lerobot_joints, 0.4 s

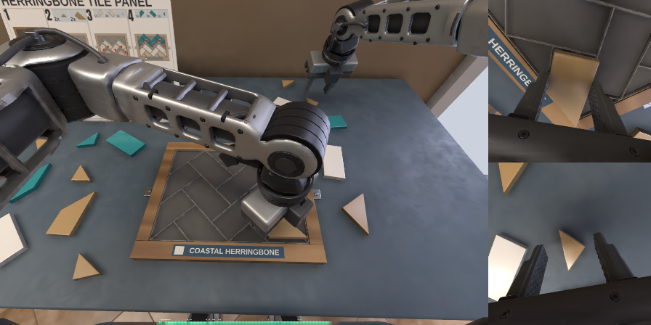R joints 100 22 -124 53 -71 55 22, 655 -216 54, 31 3 -95, 9 -100 0, 55. L joints 86 4 -95 116 84 -87 -24, 256 -52 46, 0 -1 -100, 69 -72 0, 47. Torso joints 360. Base. Head 0 53. Camera 114 0 405, 61 0 -80, 0 -100 0
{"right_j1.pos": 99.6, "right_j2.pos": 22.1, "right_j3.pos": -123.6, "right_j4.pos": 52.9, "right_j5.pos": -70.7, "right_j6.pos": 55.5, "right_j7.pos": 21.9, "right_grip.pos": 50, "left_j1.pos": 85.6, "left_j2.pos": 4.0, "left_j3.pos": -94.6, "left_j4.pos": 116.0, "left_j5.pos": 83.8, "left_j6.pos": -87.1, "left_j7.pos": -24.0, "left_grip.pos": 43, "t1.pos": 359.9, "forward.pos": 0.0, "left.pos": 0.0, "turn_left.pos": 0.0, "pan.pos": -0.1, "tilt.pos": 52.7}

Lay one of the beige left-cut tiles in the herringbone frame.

{"right_j1.pos": 97.7, "right_j2.pos": 22.6, "right_j3.pos": -124.6, "right_j4.pos": 54.4, "right_j5.pos": -72.4, "right_j6.pos": 52.2, "right_j7.pos": 24.0, "right_grip.pos": 50, "left_j1.pos": 84.4, "left_j2.pos": 3.7, "left_j3.pos": -96.1, "left_j4.pos": 115.7, "left_j5.pos": 82.1, "left_j6.pos": -86.2, "left_j7.pos": -23.6, "left_grip.pos": 34, "t1.pos": 359.9, "forward.pos": 0.0, "left.pos": 0.1, "turn_left.pos": 0.0, "pan.pos": -0.1, "tilt.pos": 52.7}
